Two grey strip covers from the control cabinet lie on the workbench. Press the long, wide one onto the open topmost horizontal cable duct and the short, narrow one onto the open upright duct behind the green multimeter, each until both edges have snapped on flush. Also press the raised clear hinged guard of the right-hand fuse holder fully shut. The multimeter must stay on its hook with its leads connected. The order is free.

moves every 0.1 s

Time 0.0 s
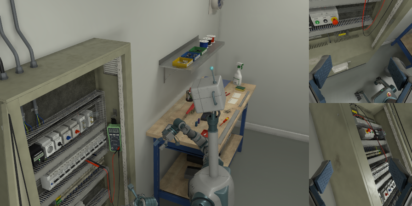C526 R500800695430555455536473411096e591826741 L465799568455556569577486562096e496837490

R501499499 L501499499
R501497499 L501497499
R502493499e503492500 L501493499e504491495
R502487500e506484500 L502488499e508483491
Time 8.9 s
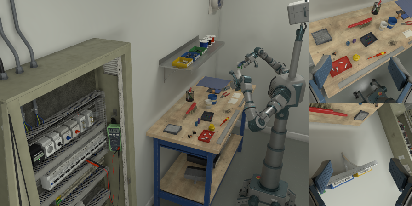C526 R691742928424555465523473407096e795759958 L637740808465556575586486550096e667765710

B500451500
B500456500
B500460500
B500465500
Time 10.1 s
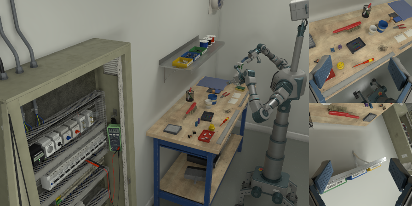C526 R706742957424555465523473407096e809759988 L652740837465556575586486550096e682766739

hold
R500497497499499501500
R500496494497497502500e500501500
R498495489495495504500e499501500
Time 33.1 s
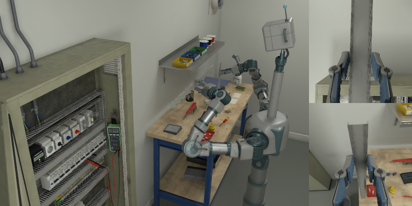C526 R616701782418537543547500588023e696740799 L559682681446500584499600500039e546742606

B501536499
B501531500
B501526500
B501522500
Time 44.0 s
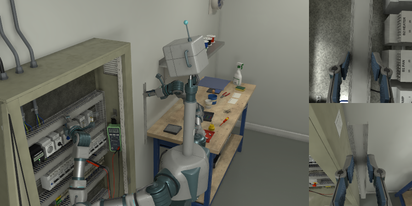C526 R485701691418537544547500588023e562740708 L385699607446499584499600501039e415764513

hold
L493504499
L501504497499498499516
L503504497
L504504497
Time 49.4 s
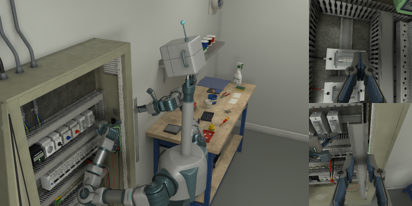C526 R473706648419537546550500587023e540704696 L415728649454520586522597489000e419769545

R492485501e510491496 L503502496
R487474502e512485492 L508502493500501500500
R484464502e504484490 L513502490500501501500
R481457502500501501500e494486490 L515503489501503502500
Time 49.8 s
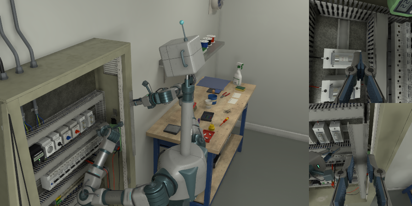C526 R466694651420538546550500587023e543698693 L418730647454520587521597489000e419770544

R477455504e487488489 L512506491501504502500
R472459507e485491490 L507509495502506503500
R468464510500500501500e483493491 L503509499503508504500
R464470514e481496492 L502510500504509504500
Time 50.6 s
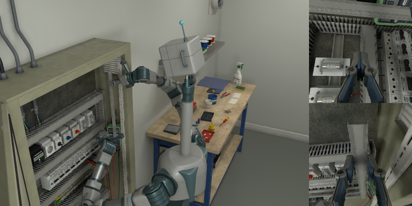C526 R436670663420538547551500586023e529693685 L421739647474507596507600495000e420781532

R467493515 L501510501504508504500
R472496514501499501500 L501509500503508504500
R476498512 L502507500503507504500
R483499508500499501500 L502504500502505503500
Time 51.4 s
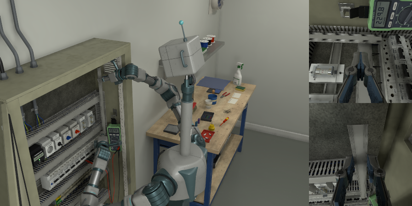C526 R422669671419537546550500587023e520695683 L421744648486500599500600500000e420783525

L501499498500500500500
R501499499 L501499499
R499499501 L501498500
R498498502 L502498502
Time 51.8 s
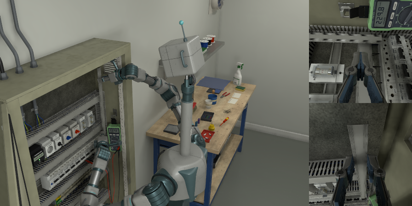C526 R422670672419537546550500587023e520695683 L421744649486500599500600500000e420783526

R497498504501500500500 L503498503
R498499505502500500500 L503498504
R500500504503500499500 L504497505
R502500503504500499500 L504497505
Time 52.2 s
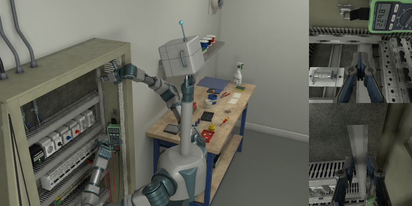C526 R421670674420536547550497587023e520696683 L422744651486500599500600500000e421783528

R503499502504500498500 L503498504
R503499502504500498500 L503498504
R503501502504500498500 L503497505
R503504502504500498500 L503497505
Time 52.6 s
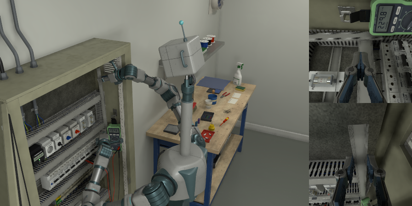C526 R422671675420536549549491587024e521696684 L423743653486500599500600500000e421783531

R502509501503501498500 L503498506
R502513500 L503499508
R501516499501500499500 L503499509
R501517499501500499500 L503498509
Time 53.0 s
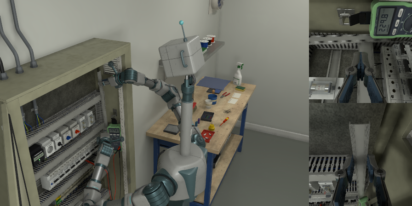C526 R422677676421536550549488586024e521698686 L424743657486500599500600500000e422783535

R501520499 L503498509
R501523499 L503499509
R501526499e503511509 L503499509
R501528499 L503498509
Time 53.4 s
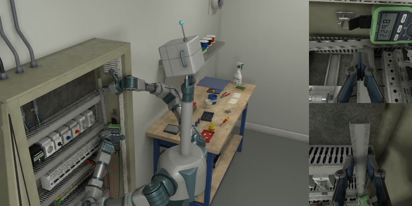C526 R422688676421535550550488586024e523703690 L425743662486500599500600500000e422783539

R501528498 L502498508
R500527498 L503498508
R500527498 L503499509
R501527498 L503499508
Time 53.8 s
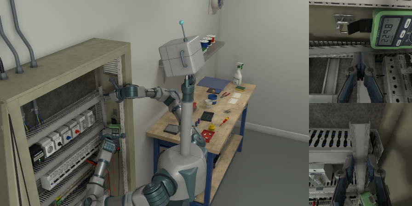C526 R422701676421536550549488586024e524708694 L426743666486500599500600500000e423783543

R500525498 L502498508
R500522498e501509505 L501498507
R500518498499500500500e501507504 L502498507
R501512497 L501498506
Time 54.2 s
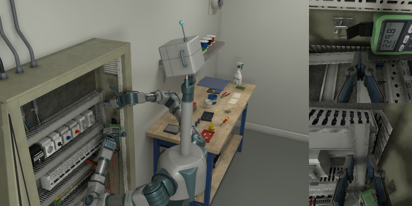C526 R422710676421536550549489586024e524712696 L426743671486501599500600499000e424782547

R501507497498500500500 L501498506
R500502497498500501500 L501499506
R500499497498500501500 L501499504
R500498497498500501500 L500498502
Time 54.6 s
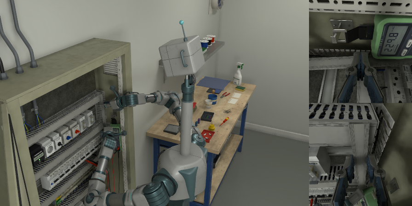C526 R422712676421536549550490586023e524714697 L426743673486500599500600500000e425782550

hold
hold
hold
L498498498501499500500
L494498500
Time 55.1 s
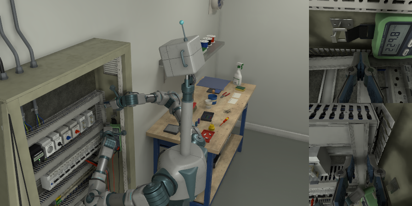C526 R422712676421537549550491586023e524714697 L425743674485500599500600500000e425782550

L492498502
L492498502
L493498501
L494498500
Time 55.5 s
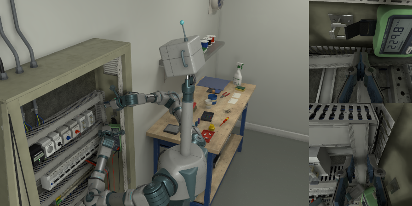C526 R422712676421537549550491586023e524714697 L423743675486500599500600500000e425781550

L495498500
hold
L496499499
hold
hold
hold
R500499498500500500500
hold
hold
hold
R499499498
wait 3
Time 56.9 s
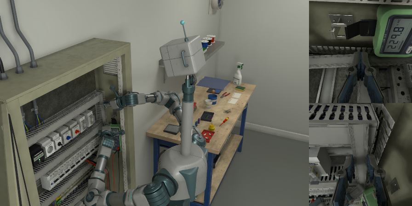C526 R422712676421537549550491586023e524714697 L423743675486500599500600500000e425781550

R499499498500500500510
R499499498500500500508
hold
hold
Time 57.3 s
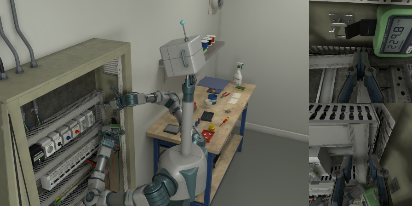C526 R422712676421537549550491586032e524714697 L423743675486500599500600500000e425780550

R499499499500501500500
R499499498500507502500
R499499497500513502500 L495499499
R497499496500514502500
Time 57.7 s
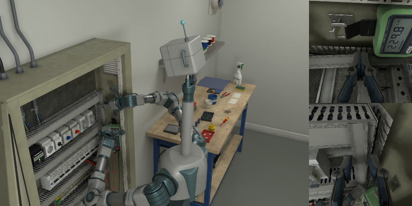C526 R422712675425535556558493581032e520712695 L423743675486500599500600500000e425780550

R497498497500512501500
R498499498500507500500
hold
hold
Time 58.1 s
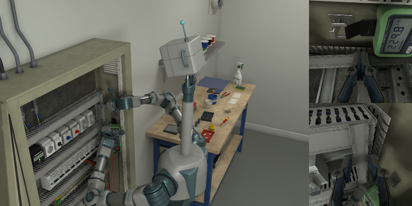C526 R421712675432535564567493574032e516711691 L423743675486500599500600500000e425780550

hold
hold
R498499499
R497500500
hold
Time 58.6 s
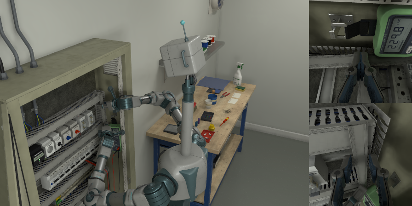C526 R421712675432535564566493574032e516711691 L423743675486500599500600500000e425780550

hold
hold
R500499498
hold
R500499498
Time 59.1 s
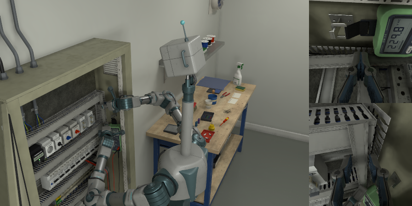C526 R421712675432535564566493574032e516711692 L423743675486500599500600500000e425780550

R500499498500500500468
hold
hold
hold
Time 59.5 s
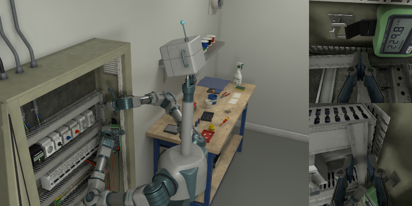C526 R421712675431535564566493575024e516711692 L423743675486500599500600500000e425780550

hold
hold
R499499500500501500500 L496499500
R500499502499502501500 L496499502499499500500
R502499504499503501500 L497499503
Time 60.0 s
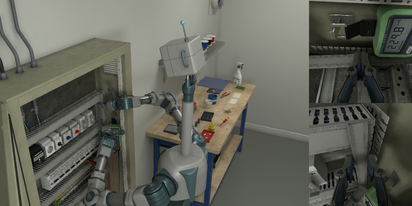C526 R421712675432535565567494574024e516711692 L423743675486500599500600500000e425780551

R503499506498503501500 L498499505498499501500
R504500508498503502500 L499499506498499502500
R504500508498504502500 L499499507498499502500
R503500507498504501500 L499499506498499501500
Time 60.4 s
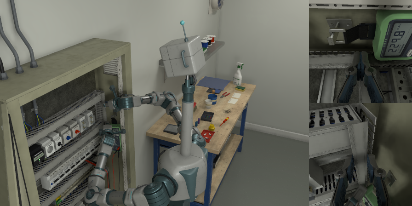C526 R423712679434535567571498570024e517712693 L424743677486503599498600497000e425778553

R503500506498503500500 L498499506498499501500
R503500505498503500500 L498499506498499501500
R502500504 L498499505
R501500503 L497499504
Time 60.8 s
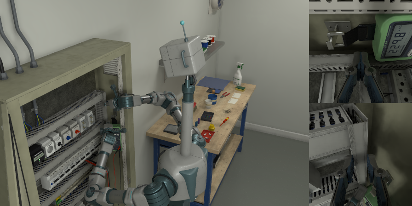C526 R424712681436536568573501568024e518712693 L425743679485505599497600494000e425777554

R500500501500501500500e500498499
hold
R500500500
hold
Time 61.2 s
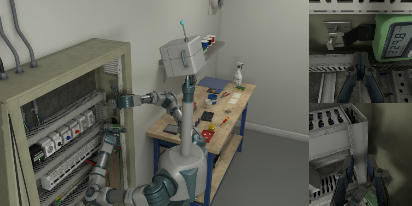C526 R424712681436536568573501568024e518712693 L425743679486505599497600494000e425776555

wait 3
R500500501 L496499503
R499500502
L497499504
R499500503 L497499504499500501500
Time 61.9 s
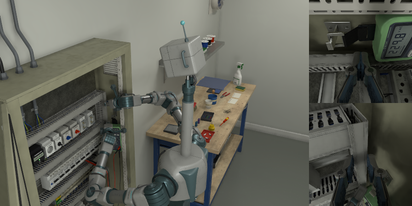C526 R424712681436536568573501568024e518712693 L425743679485505599497600494000e425776555

R498500503
L497499504
R498500504 L497499504500499500500
hold
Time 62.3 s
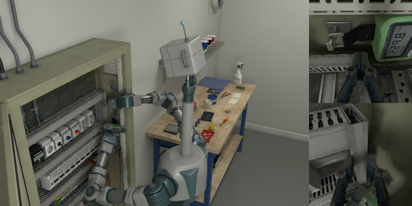C526 R424712681436536568573501568024e519712693 L425743679486506599497600493000e425776555

R498500504499501500500
L497499504
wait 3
R499500503 L498499503
R499500502
R500500502 L499499502
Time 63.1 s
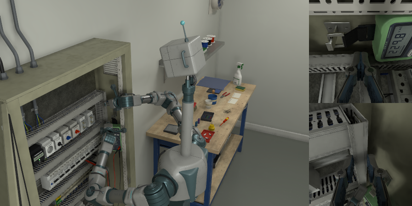C526 R424712681436536568573501568024e518712693 L425743679486506599497600493000e425776555

R500500501
R501500501 L500499501
hold
hold
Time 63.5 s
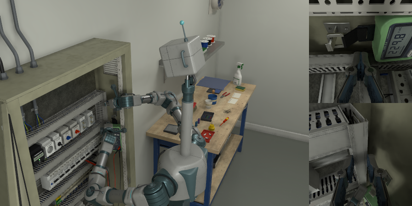C526 R424712681437536568574501568024e519712694 L425743679485506599497600493000e425776555

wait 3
L500498501
hold
R499499500
R498499501
L499499501
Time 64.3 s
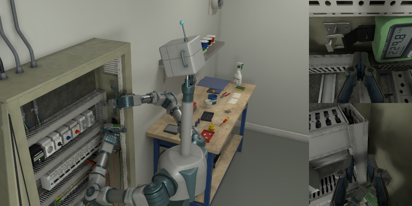C526 R424712681436536568573501568024e519712693 L426743679485506599497600493000e425776555

R497499502
hold
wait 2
R498499501
R498499501501500500500 L499499501
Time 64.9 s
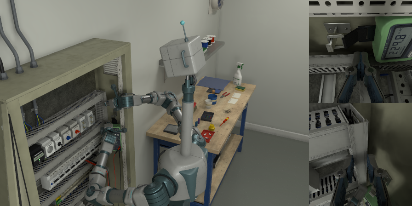C526 R424712681437536568573501568024e518712693 L426743679485506599497600493000e425776555

R499499500 L499499501501500500500
R500499500501500499500
L500499501
hold
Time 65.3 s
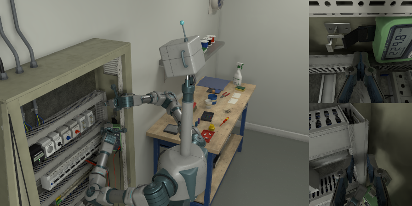C526 R424712681436536568573501568024e519712694 L426743679485505599497600494000e425776555

hold
L500499500
R500499499
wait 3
R500499500 L500499501
hold
L500499501
R501499500 L500499501
hold
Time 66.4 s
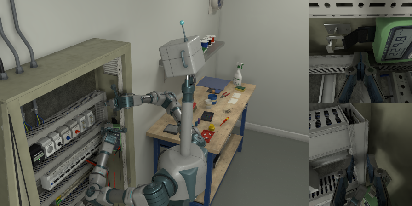C526 R424712682436536568573500568024e519712694 L426743680485505599497600494000e425777555

L500499501
R501499500
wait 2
R500499499501501500500 L500499501501500499500
R500500499 L500500501
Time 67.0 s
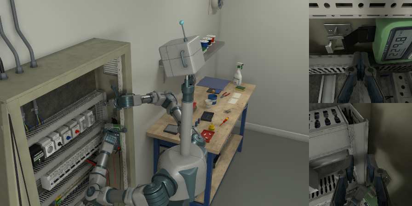C526 R424712682437536568573500568024e519712694 L426743680485505599497600495000e426777556

R500501500501500499500
R501501500501500499500 L500501501
hold
hold
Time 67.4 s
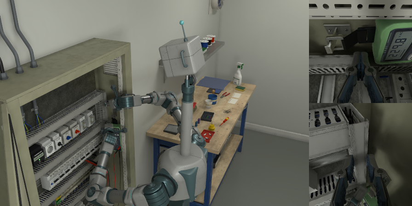C526 R424712682436536568573499568024e519712694 L426743680486504599498600495000e426777556

hold
R501498499 L500498500
R501497499 L501497499
R501496499 L501496499
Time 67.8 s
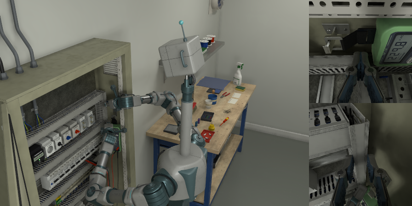C526 R424713682437536569573499568024e519712694 L426743681485505599498600495000e426777556

hold
hold
hold
hold
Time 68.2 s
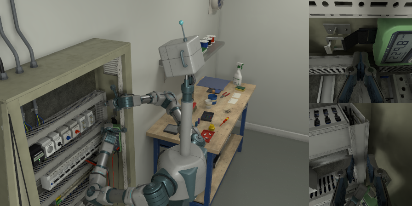C526 R424713682437536568573499568024e519712694 L426743681485505599498600495000e426777556

hold
L502498499
hold
L501498499
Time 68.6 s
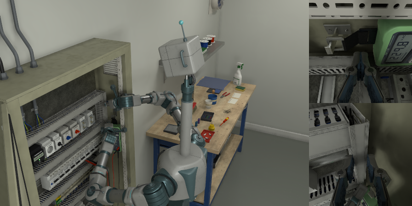C526 R424713682437537568573499568024e519712694 L426743681485505599498600495000e426777556

hold
hold
hold
hold
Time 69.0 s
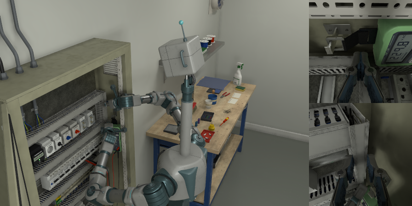C526 R424713682437536568573499568024e519712694 L426743681485505599498600495000e426777556

hold
R501496498 L500498499
hold
R500496498 L499498500
R499497499 L498499500
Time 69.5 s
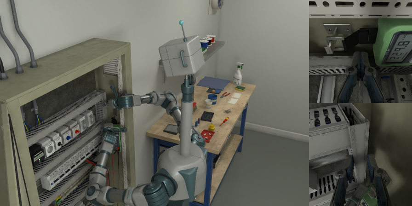C526 R424712682437536568573499568024e519712694 L426743681486505599498600495000e426777556

L498499501
R498497499 L497499501
L496499501
R498497499
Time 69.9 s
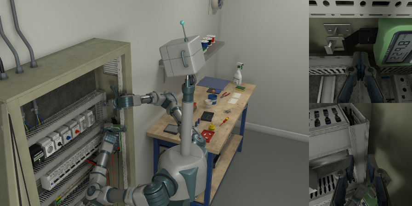C526 R424712682437537568573499568024e518712693 L425743681486505599498600495000e426776556

hold
R498497499
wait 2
R497497499 L496499502
R497497500 L495499502
R496497500 L494499503
